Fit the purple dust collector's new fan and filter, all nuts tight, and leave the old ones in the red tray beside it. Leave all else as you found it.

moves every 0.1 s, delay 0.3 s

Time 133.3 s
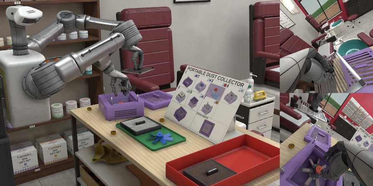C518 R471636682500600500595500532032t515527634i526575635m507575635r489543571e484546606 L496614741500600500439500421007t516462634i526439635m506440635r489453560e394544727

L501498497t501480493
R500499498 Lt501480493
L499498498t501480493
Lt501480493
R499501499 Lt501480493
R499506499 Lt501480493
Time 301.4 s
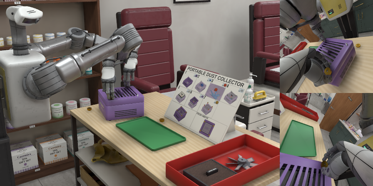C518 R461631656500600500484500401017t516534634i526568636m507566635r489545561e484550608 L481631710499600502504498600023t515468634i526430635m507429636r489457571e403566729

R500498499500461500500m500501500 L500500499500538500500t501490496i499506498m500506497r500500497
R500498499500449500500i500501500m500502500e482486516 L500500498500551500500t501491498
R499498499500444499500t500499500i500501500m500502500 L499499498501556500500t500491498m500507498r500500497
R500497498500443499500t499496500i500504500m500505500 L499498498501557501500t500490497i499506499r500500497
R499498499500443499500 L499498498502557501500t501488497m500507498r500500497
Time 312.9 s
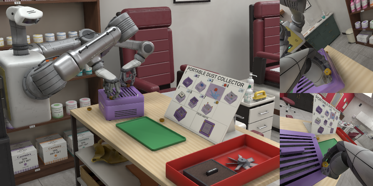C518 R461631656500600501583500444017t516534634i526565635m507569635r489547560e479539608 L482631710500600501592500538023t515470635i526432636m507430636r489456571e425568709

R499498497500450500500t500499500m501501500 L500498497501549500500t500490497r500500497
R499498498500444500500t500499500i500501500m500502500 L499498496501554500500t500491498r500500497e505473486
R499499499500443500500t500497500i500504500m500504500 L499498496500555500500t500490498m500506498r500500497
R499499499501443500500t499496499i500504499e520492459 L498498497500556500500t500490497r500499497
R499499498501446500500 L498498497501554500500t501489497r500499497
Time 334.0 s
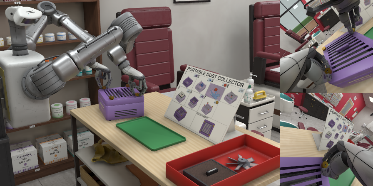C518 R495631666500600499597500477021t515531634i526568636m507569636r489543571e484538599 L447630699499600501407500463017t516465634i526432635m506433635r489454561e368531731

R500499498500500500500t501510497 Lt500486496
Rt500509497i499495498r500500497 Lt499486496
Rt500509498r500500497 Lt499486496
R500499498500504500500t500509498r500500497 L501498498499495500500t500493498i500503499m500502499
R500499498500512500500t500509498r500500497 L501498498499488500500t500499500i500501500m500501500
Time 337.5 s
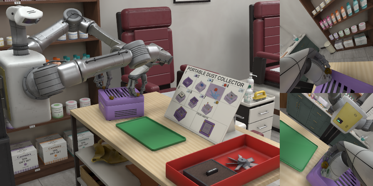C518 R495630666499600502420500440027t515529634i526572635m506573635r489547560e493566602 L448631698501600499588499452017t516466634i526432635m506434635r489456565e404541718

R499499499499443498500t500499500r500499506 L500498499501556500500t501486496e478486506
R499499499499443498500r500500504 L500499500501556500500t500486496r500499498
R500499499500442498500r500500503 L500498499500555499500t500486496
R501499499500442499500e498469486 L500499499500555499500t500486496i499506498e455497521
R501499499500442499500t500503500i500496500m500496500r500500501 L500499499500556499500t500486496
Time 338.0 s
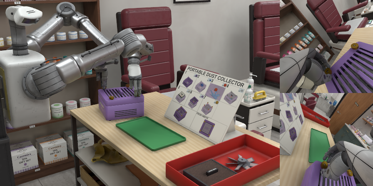C518 R495630666499600501512501401029t515528634i526573635m507574635r489543569e483556612 L448631698500600500502500400017t516466634i526432635m507434635r489454561e397532718

R500499498500443499500t501504500i500495500m500495500 L500498498500556500500t500486496
R500499498500447499500i500495500m500495500 L500498498500552499500t500485496e450509518
R500499498500454499500t501503500i500495500m500495500 L500499498500545499500t500486496
R499499497500472500500t500499500i499499500m500499500 L500498498500527499500t500493498i499503499m500503499
R500499497501496500500t500505499i499498499m500498499r500500499 L500498498499503499500t500501500i500501500m500501500
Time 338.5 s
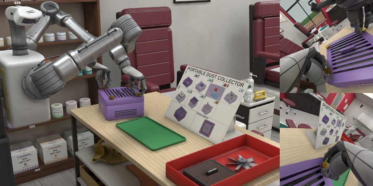C518 R495631666500600500592500460023t515531634i526569635m507570635r489543571e483540602 L448631699499600500415499447017t516466634i526432635m507434635r489454560e373531730

R500499499501521500500t501511497i499495498m500496498r500500497 L500499498499478500500i500499500m500499500
R500499499500541500500t501514496i499494498m500494497 L500498498499457500500e539493488
R500500499500553500500t501513497r500500497 L500498498500446500500t500500499i500498500m500499500
R500500499500557500500t501513497i499493499m499494498r500500497 L501499499501443500500t500501500m500500499e560494477
R500499499500557500500t501513496i499493498r500500497 L501500499501442500500t499505500i500495500m500496499r500500501
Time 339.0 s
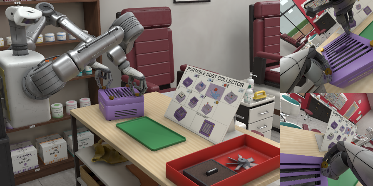C518 R495630666500600500596500471019t516532634i526567635m507567635r489544569e485538597 L448630699500600500410500457021t515469634i526431635m507432636r489454560e364532732

R500499499500556500500t501513496r500500497 L500499498501442501500m500495499r500502505
R500500498500556500500t501513497r500501497e498529516 L499499498501442501500i500497500r500502508e546509479
R500500499500557500500t500513497r500501497e499525511 L499499498501442501500r500502508
R500499499500557500500t500513496i499494498r500501497 L499499498501442501500t500499500r500501506
R500499499500557500500t500513496 L499499499501442502500
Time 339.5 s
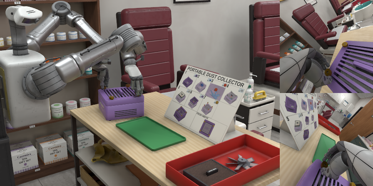C518 R495631666500600500524500403018t516533634i526567635m506566635r489544565e482551610 L448630699501600499491499400030t515473634i526426635m507427635r489455563e390531722

R500500498501557500500t500512496r500501498 L499500499500442502500r500500502e518520499
R500499498501557501500t500512497 L499500498500443501500
R500499498501557501500t500512497r500502499e525508465 L498499498500443501500r500500501
R500499498501557501500t500512497i499493498 L498499499500443501500
R500499498501557501500t500512497 L499499499500442500500t501496500i500503500m499503500
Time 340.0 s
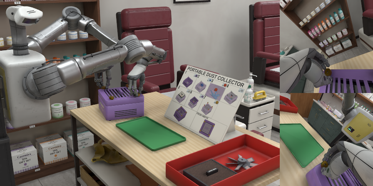C518 R495631666501600500428501431018t516533634i526567635m506566635r489545561e487562609 L448630699501600500582499443030t515472634i526426635m507426635r489457571e404538717

R500499498501557501500t500512496 L499500499500442500500t501495500i500506500m499504500e484515518
R500499498501554501500t499512496 L498500499499446501500t501495500i500504500m500504500
R499499498502546501500t499512496 L498499500499454501500t501496500i500504500m500504500
R499498498502528501500t500506499i499496499m500497499 L498499500499472500500t500500499i499500500m500504500
R499498498501504500500t500500501i500501500m500500501 L498499499499496500500m500504500
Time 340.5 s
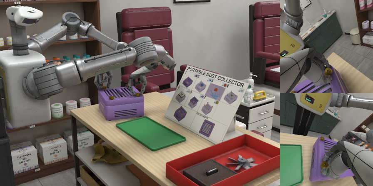C518 R495631666501600499404501527017t516533634i526567635m506566635r489547560e500561586 L448630699501600501591499542023t515469634i526430635m506429635r489457571e400546724

R500499498501479500500m500501500 L499500499499521500500t500495499i499501500m500501500e515499491
R500499499500458500500t500500499i500501500 L499500499500542500500t501489498i500504499m500502499r500500498
R499499499500447500500t500499499i500501500m500501499 L499499498501553501500t501490498m500501499r500500497
R499499499499444500500m500501500 L499499498501556501500t501490498i500504499m500503498r500500497
R498499499499443499500t499496500i500504499m500504499 L498499498501557500500t501490498i499505499m500504498r500500497e518488481
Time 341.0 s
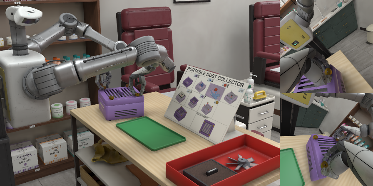C518 R495630666500600501407500538020t515532635i526569635m506567636r489547560e502559577 L448631699501600499586499551020t516468634i525431635m507432635r489457571e395547728

R498498499499443498500m500504499 L498498499501557500500t501489497m500505498r500500497
R498499498499443498500t500498500i500503500 L498498499502556501500t501488496i499506498m500506498r500500497
R498499499499443498500m500502500r500498504 L499499499502556501500t501486496r500499497e499484492
R498499500499443498500m501501501r500499505 L499499499501557500500t501486496r500499497
R498498500499443498500t500499500m501501501r500499506 L499498499501557500500t501487496r500499497
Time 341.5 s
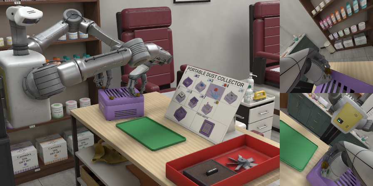C518 R495630666499600502420500440028t515528634i526573635m506572634r489547560e492565602 L448631698501600499588499452018t516466634i525432635m507432635r489456566e404541719

R499498499499443498500r500499506e484473509 L499498500501556500500t501487496r500499497e478486506
R500499499499443498500r500499505 L499498500501556499500t501487496
R500499499499443499500t500500501r500498504 L499498499500556499500t501486496r500499498
R500499500500443499500 L500499499500555500500t501486496r500499499e456497521
R500499499500443499500t500502500i500497500m500497500 L500499499500555500500t501486496
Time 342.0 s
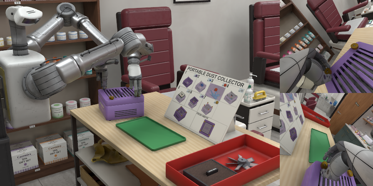C518 R495630666499600501512501401030t515528634i526573635m507574635r489545568e483555612 L448631698500600500502500400018t516466634i526433635m507432635r489455562e397533719

R500499498501443499500t501505500i500495500m500495500r500500501 L500498499500556499500t501486496r500499500e444505523
R500499499501447499500t501506500m500495500 L500498499500552499500t501486496
R500499498501455500500i500495500m500495500e509484473 L500499499499545499500t501486496
R500499498500468500500t500501500i500498500m500498500 L500499499499531499500t501487496
R500499498500485500500t500505498i499498499m500498499r500500499 L500498499499514499500t501487496
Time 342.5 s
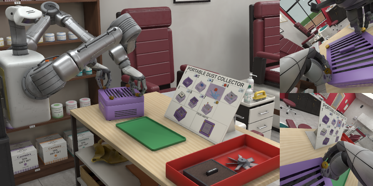C518 R495631666500600500592500461023t515531634i526570635m507570635r489543571e483539603 L448631699499600501415500448018t516466634i526433635m507432635r489454560e373531730

R500499498501496500500t501511496i499496498m500497498r500500497 Lt501487496
Rt501515495i499494498m500495497 Lt501487496
Rt501514496m500496498r500500497 Lt501487496
R500499499500505500500t501513497r500500497 L501498499499495500500t500493499i499503500m500503499
R500499499500512500500t501513497m499495499r500500497 L501498499499488500500t500501500i500501500m500501500
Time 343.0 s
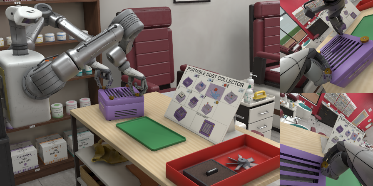C518 R495631666500600500600500498019t516533634i526567635m507567635r489543570e485534594 L448631699500600501402500483018t516466634i526433635m507432635r489453560e361534734

R500499499500525500500t501513497r500500497 L500498498500474500500i500499500m500499500
R501499499501542500500t501513496r500500497 L500498498500458500500e540492487
R501499499500553500500t501513496m500496498r500501497 L500498499501447500500t500500499i500499500m500499500
R500499498500557500500t501513496r500501497 L501498499501443500500t500501500i500499500m500498500e559494477
R500499498500557500500t500513496 L501499498501442501500t500503500i500497500m500496500
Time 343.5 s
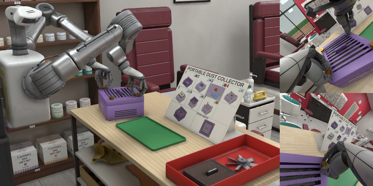C518 R495631666500600500596500471018t516533634i526567635m506567635r489544565e484536598 L448630698500600499410499457020t516468634i526431635m507431635r489453560e364533733

R500499499500557500500t500513496r500501498 L500499498501442501500e554503476
R500499498500557500500t500513496 L499500498501443501500
R500499498500556500500t500512496r500501499 L499500498501443501500t500501500i500499500r500502504
R500499498500556500500t500512496r499502499 L499500498501443501500i500499500r500503507e531516489
R500499498501557501500t500512496 L499499498500443501500i500499500r500503507
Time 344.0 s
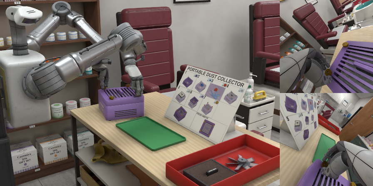C518 R495631666500600500523500403018t516534634i526567635m506567635r489545561e481550611 L448630699501600499492499400027t515471634i526428635m507427635r489453560e390531722

R500499498501557501500t500512497m500495498 L499499498500443501500i500499500r500501506
R499499498500557501500t500512497e521515476 L499500499500442501500t500501500r500500504e510521504
R499499498500557501500t500512497 L499500499499443501500m500499500r500500503
R499499498501557500500t500512496 L499500499499443500500
R499499498501558500500t500512496i498494498 L499500499499443500500t501496500i500503500m500503500r500500501e490516515
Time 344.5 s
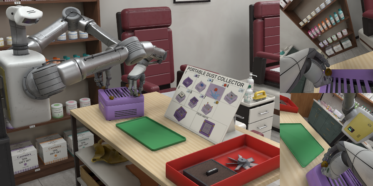C518 R495631666501600500428500431018t516534634i526568635m506567635r488547560e488564608 L448630699501600500582499443029t515472634i526427635m507427635r489457569e404538718

R499499498502558501500t499512496 L498500499499443500500i500504500m500504500
R499498498502553501500t499512497 L499500499499447500500t501496500i500504500m500505500
R499498499502546501500t499512497m500496499 L499500500499454500500t501496500i500505500m500505500
R499498499502528501500t500506498i500497499m500498499e505491476 L498500501499472500500i500505500m500505500
R500498499502504501500t500500499i501500500m500501500 L498500500499496500500t500499500i499500500m501500500
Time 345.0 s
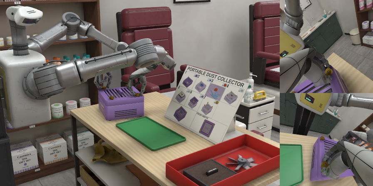C518 R495631666501600499404501527018t516534634i525568635m506567634r488547560e500562585 L448630698500600501591499541023t515469634i526430635m507429635r489456571e400546724

R500498499501479501500i500501500 L499500500499520500500t501493498i499501499m500501499r500500499
R500498499500459500500t500499500 L499500500500541500500t501487496i499503498m500503498r500500497e526497483
R499499499500447500500i499501500m500501500 L499500499500553500500t501486496i499506498m499505498
R498498499499443500500t500498501 L499499498501557500500t501487496i499508498m500506498r500500497
R498498499499442499500t500497500i500502500m500503500 L499499499501557500500t501488497r500500497e519488481
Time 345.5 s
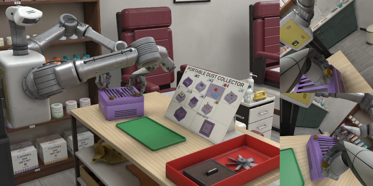C518 R495630666500600501407500538020t516532633i526569635m506568635r488547560e502560576 L448631699501600500586500552019t516467634i525432635m507433635r489456571e395548728

R498498499499443498500m500502499 L499498499501557500500t500488497r500500497
R498498499499443498500 L499499499501557500500t500488497r500500497
R498499499499443498500t500499500i500501500m500502500r500498505 L499499499502556500500t500488496r500499497e499484492
R498499500499443498500t500499501i500501500r500499505 L499498499502556500500t500488496r500499497
R499499499499443498500i500501500m500502501r501499506e480478519 L499499499501556500500t500488496i499507498r500499497
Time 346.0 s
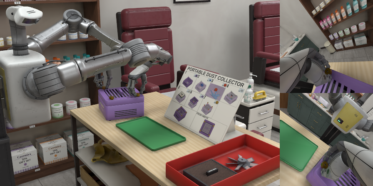C518 R495630666499600502420501440026t515529633i526572635m506571634r488547560e492565602 L448631698501600499588499452018t516466634i525432635m507434635r489456566e404542719

R499499499499443498500i500501500r501499506 L500499499500556500500t500487496m500504498
R499498499499443498500 L500498499500556500500t500487496r500499498e470488511
R500498499499443499500r500498504 L500498499501556500500t500487496
R500499499499443499500t500499500 L500499499501556499500t500487496r500498499
R500500499500443499500t501504500i500497500m501497500 L500499499500556499500t500487497e447502524
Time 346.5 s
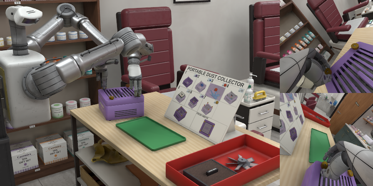C518 R495630666499600501512501401029t515528634i526573635m506574635r489545568e483555612 L448631699500600499502499400018t516467634i525432635m507434634r489455561e397534720

R499500499501442499500t501506500i500496500m501496500r500500501 L500498499499556500500t500487497
R500499498501447499500i500496500m500496500e509478472 L500498498500552500500t500487497e449508518
R500498498500454500500t500502500i500496500m500495500 L499499498500545499500t500487496
R500499497500472500500t500499499i500496500m500495500 L500498498499527499500t500494498i500503499m500502499
R500499497501497500500t500502499i500501500m500500499 L500498499499503499500t500501500i500501500m500501500
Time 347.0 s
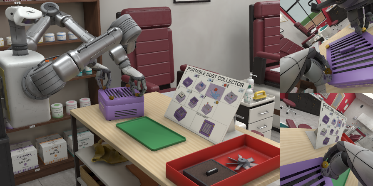C518 R495631666500600500592500461023t515532635i526570635m507571635r489543571e483540603 L448631699499600500415499447018t516467634i525432635m507434634r489453560e373532730

R500499499501522500500t501508498i500499499m500499499r500500499 L500499499499478500500i499500500m500500499e517497496
R500499499500542500500t501514497i499497499m500497498r500500497 L500498498499457500500t500501500i500499500m500499500
R500499499500553500500t501513497 L500498499500446500500i500499500e553492482
R501500499500556500500t501513497i499495499m499496499r500500497 L501498499501442500500t500501500i500498500m500499500
R501500498500557500500t501513496i499494498m499495498r500500497 L501498498501442500500t500503500i500496500m500497500e559498476
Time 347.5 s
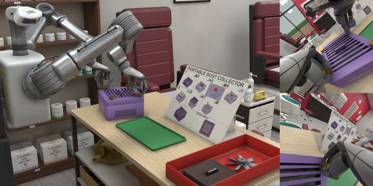C518 R495631666500600500596500471020t516532634i526568635m507568635r489544571e484537598 L448631699500600500410500457021t515469634i525431635m507432635r489453560e364534733

R500500498500557500500t501514496i499493498r500500497 L500499498501442501500m500497500
R500500498500557500500t501514496i499494498r500500497 L499500498501442501500i500498500e546508480
R500499498500557500500t501514496r500501497 L499500498501442501500m500499500r500502504
R500499498500556500500t501514496r500501497 L499499498501442501500m500498500r500503507
R500500498500557500500t501514496r500501497 L499499499500442501500i500499500r500503507e524519494
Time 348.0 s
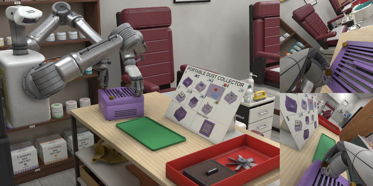C518 R495631666500600500523500403018t516534634i526568635m506567634r489544566e482550611 L448630699501600499491499400027t515471634i525427635m507429635r489453560e390532723

R500500498500557500500t500513496r500501497e516521485 L499499499500442501500t500501500r500501506
R499499498501557501500t500513496i499493498 L499500498500442501500r500500504
R499499498501557501500t500513496r500501499 L498500498500442501500r500500503
R500500498501557501500t500513496r500501499 L499500499499442501500e497520512
R499499498501557501500t500513496 L499500499499442500500t500497500i500503500m500502500
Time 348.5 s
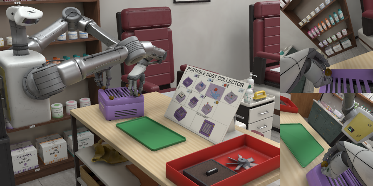C518 R495631666501600500428500431017t516534634i526568635m506567634r489545561e488564609 L448630699501600500582499442029t515472634i525426635m507427635r489456569e403539718

R499499498501558501500t500513496 L498500499499442500500t501496500i500505500m500504500r500500501
R499499498501554501500t500513496e517488449 L498500500499447501500
R499499498502546501500t500513496 L499500500499454501500t501496500i500505500m500504500
R499498499502528501500t500507498i499497499m500498499 L499499499499472500500t500501500i500505500m500504500
R499498499501504501500t500501500i500501500m500500501 L498499499499496500500i501500500m500504501
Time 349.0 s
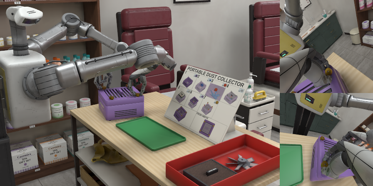C518 R495631666501600499404501527017t516534634i526568635m506567634r489546560e500563585 L448631698501600501591499542024t515469634i525430635m507429635r489456571e399547725

R499499499501479500500t500499500m500501500 L499499500499520500500t500497499i500501499m499500500e516499491
R499499499501458500500i500501500 L500500500500541500500t501490498i499502499m500501499r500500498
R499498499500447500500i500501500m500501499 L500499499501553500500t501488498i499505499m500503498r500500497
R499498499499443500500t500499500m500501500 L499499498501556501500t501489498i499507499m500505498r500500497e525491479
R498498499499443499500t499497500i500503500m500503500 L498499498501556501500t500489497i499508498r500500497
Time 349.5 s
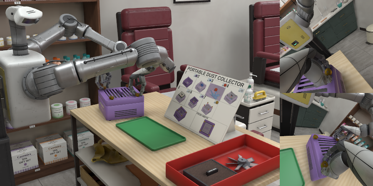C518 R495631666500600500407500538020t516533634i526569635m506568635r489546560e502560576 L448631699501600499586499552021t515469634i526432635m507432636r489456572e395549728

R497498499499443499500m500503500 L498499498501557501500t500489496i499508497m500506497r500500497
R498498499499443498500 L499499499501557500500t500488497m500505498r500500497e505485488
R498499500499443498500t500498500r500499504 L499498499501557500500t500488496r500500497
R498498499499443498500r500499506 L499498499502557500500t500488497i499507498r500499497
R499498499499443498500i500501500m501501501r500499506e480477517 L499499499501556500500t500487496r500499497e486485501
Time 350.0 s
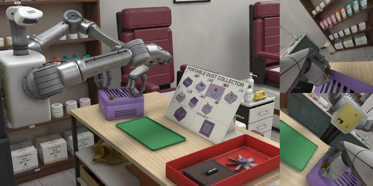C518 R495630666499600502420500440027t515530634i526572635m506572634r489546560e493565602 L448631699500600499588499452018t516467634i526433635m507433635r489456567e404543720

R500499499499443498500r500499506 L499498499501556500500t500487496r500499497
R499499499499443498500r500499505 L499498499501556500500t500487496
R500499499499443499500r500499504 L500498499500556500500t500487496r500499498e463493517
R500499499500443499500 L499498499500555499500t500487496m500504498
R500499499500443499500t501503500i500497500m500496500 L499498499500556499500t500487496r500498499
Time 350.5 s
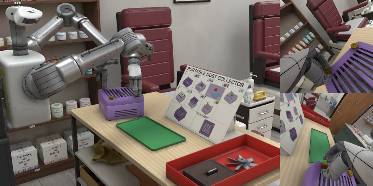C518 R495630666499600501512501401029t515528634i526574635m507573635r489544568e483555612 L448631698500600500502500400018t516467634i526433635m507433635r489455562e397534719

R499499499500443499500t501505500i500496500m500495500e505474475 L500498499500556499500t500487497e444506522
R499499498500447499500i500496500m500495500 L500498499500552499500t500488497
R500499498501455500500t501504500i500496500m500495500 L499498499499544499500t500488497
R500499498501469500500t500499500i500496500m500500499 L500498499499530499500t500488497
R500499498501485500500i500495500 L501498499499514499500t500488497
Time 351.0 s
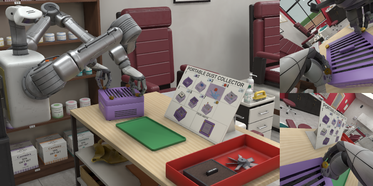C518 R495631666500600500592500461023t515531634i526571635m507570636r489544571e483540603 L448631699499600501415500448018t516467634i526433635m507433634r489453560e373533730

Rt501506499i499499500m500497499 Lt500488497
Rt501512497i499498499m500494499r500500497 Lt500487496m500504499
R500499498500500500500t501512497 Lt500487496
Rt501511497i499497498r500500497 Lt500487496
Rt501511497i499496499m499494498r500500497 Lt500487497
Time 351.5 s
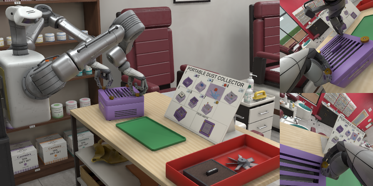C518 R495631666500600500600500498020t515532634i526567636m507568635r489544571e486536594 L448631699500600501402500482018t516467634i526433635m507433634r489453560e360535734

R500499498500505500500t501512497i499495499m499493498r500500497 L500498498500496500500t500494498i499503499m500502499
R500499498500512500500t501514496m499493497r500500497 L500498498500489500500t500499500i500499500m500499500
R500499498500525500500t501514496r500501497 L500498498500475500500t500501500e522494493
R500499498500542500500t501513496r500501497 L500498498500458501500i500499500m500499500
R500500498500553500500t501513497r500501497 L501498498500447501500t500501500i500499500e554491482
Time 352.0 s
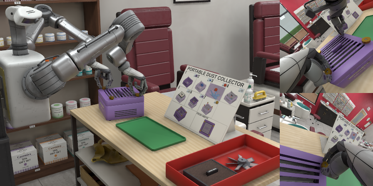C518 R495631666500600500600500493018t516532634i525566635m507567635r489544565e486536594 L448631699500600500403500478019t516468634i526433635m507432635r489453560e361535734

R500500498500556500500t501513497 L501498498501443500500i500499500m500499500
R500499498500556500500t501513497r500501498 L500498498502442501500t499504500i500496500m500497500
R500500498500556500500t500513497 L499499498502443501500e553503477
R499500498500556500500t500513497i500497499r500501499 L499499498501443501500m500497500r500501501
R499499498500556500500t500513496e504532508 L499499498501443501500t500500499i500498500r500502505
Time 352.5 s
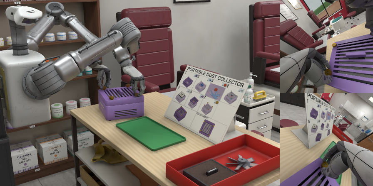C518 R495631666500600500560500420018t516533634i525566635m506567635r489545561e482544607 L448630699501600498452499412024t515471634i526431635m507430635r489453560e380532727

R499500499500555501500t500513496 L499500498500443502500t500499500r500503507
R499500499501556500500t500513496 L499499498500443501500r500503507e524517493
R499499498501556500500t500512496 L499500498500443501500r500501506
R499499498501556500500t500511497i499496499 L499500499500443501500m500499500
R499500498501556501500t500512497 L499501499499443501500e504521508
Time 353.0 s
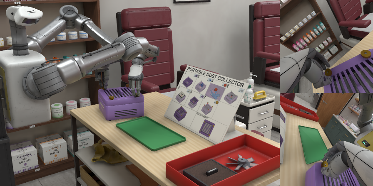C518 R495631666500600500462500408018t516533634i526567635m506568635r489546560e484560612 L448630699501600500552499415029t515472634i526427635m507427635r489456566e400536719

R499499499501557501500t500512497e526502457 L498501499499443500500r500500501
R499499499502557500500t500512497 L498501499500443500500t501497500i500503500m500504500
R499499499502557500500t500512497 L498501500499443500500t501495500i500505500m500505500
R499499499502552501500t499512497 L499500501499447500500m500505500
R499499499502545501500t499512497 L499500501499455500500t501496500i500505500m500505500e478508516
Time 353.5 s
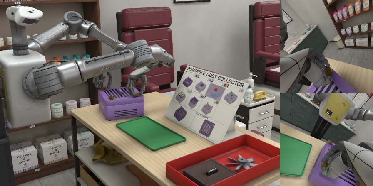C518 R495631666501600499401500487018t516533634i526567635m506568635r489546560e496565596 L448630698501600501600499502029t515472634i526427635m507426635r489456571e403545721

R499498499502527500500t500506498i500498499m500496499 L499500500499473500500t500499500i500501500m500501500
R500498499502503500500t500501500i500501500m500500501 L499500499499496499500t500495499i499502499m499502499r500500499
R500498500501479500500t500499500m500501500 L499500500499521499500t501490497i499504498m499503498r500500497
R500498500500458500500i500501500 L499500500500541500500t501488496i499505498m499504498
R499499500500446499500t500499500m500501499e482514556 L499499499500553500500t501489497r500500497e529493479
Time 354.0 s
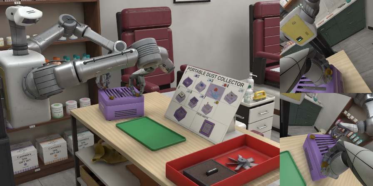C518 R495631665500600499417500556019t516532634i526567635m506568635r489546560e503560573 L448631698500600501573500568020t515469635i526432636m507432635r489456571e394549729

R498499499500443499500t500499500i500500499 L499499498500557500500t500489497i499506499m500505499r500500497
R498498499500443499500t499496500i499504500m500505500r500500501 L498498498501557500500t500490498r500500497
R498498499499442499500m500505500r500498505 L499499499501557501500t500490498r500500497
R498498499499442499500i500504500m500504500r500499506 L499499499501557501500t500489497r500499497e506484487
R498498499499442498500m500501500r500499506 L499499499501557500500t500490497r500499497
